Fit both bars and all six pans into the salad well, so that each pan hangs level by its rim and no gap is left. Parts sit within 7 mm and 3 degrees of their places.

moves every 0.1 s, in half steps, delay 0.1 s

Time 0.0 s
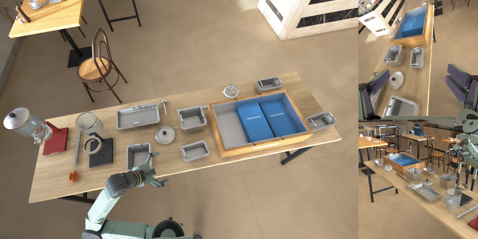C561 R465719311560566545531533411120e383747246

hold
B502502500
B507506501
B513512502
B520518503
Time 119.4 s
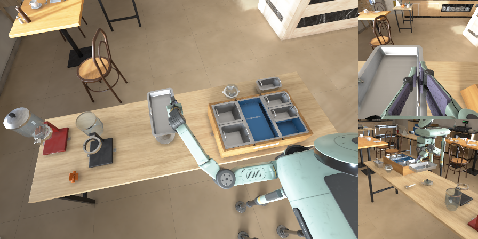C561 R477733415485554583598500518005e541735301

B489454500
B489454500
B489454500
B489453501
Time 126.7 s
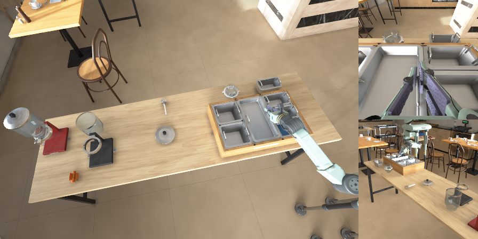C561 R626761412485559579598501518005e689747294

R500502500
R501500499
hold
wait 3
R500498500500500500518
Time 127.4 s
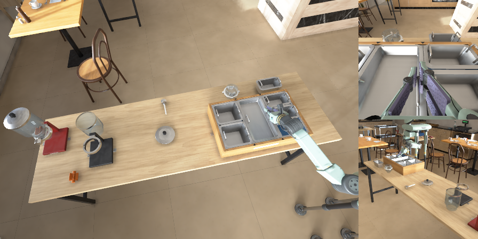C561 R626762412485559579598500518005e689748294

R500496500
R500496500
R500496500
R500494500
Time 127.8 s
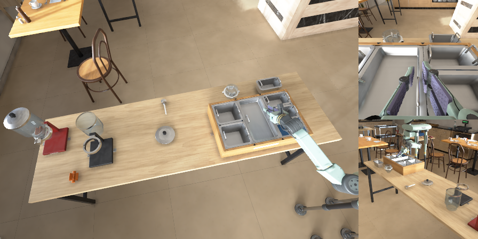C561 R626761412485559579598500518023e689748294

R500488500
R503474503
R507462510
R514454525
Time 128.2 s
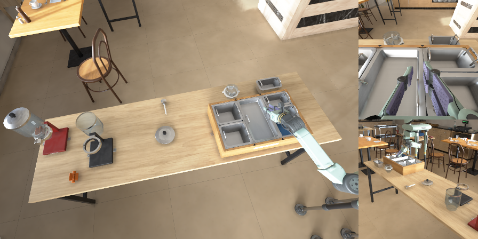C561 R627757412485559579598500518024e688746294

R524458538
R535468557
R543478572
R548490580
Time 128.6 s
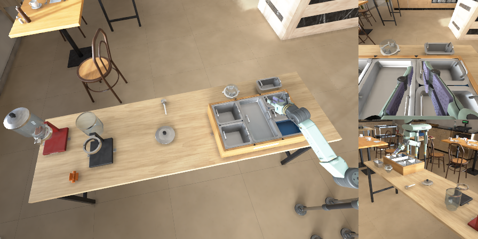C561 R633749422485559579598500518024e688740299

R552496585503498500500
R556498589
R555504588
R555506588
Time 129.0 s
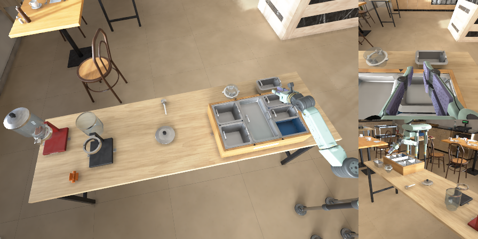C561 R644749441485559580598500519024e687736310

R555508590
R554512589
R552516585501500501500
R552516585
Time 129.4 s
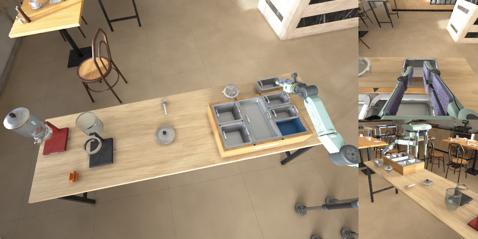C561 R656751460485559580598500518024e688733324

R550518582
R546518574
R539516561503500500500
R530512548
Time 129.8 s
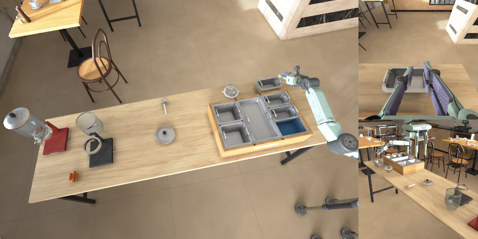C561 R666755477485558580598500518024e692733339

R520510534
R510504518
R507502507
hold
